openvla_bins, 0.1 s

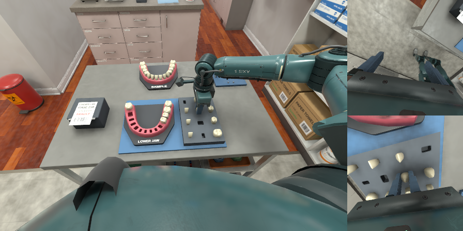R 105 -27 661, 0 63 78, -6 -78 62, 20. L -530 86 257, 0 62 79, 94 -27 21, 110. Base. Head -20 52. Camera 1409, 0 -62 -79

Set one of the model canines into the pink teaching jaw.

128 124 123 128 127 127 1 128 128 128 128 128 128 255 128 128 128 128 128
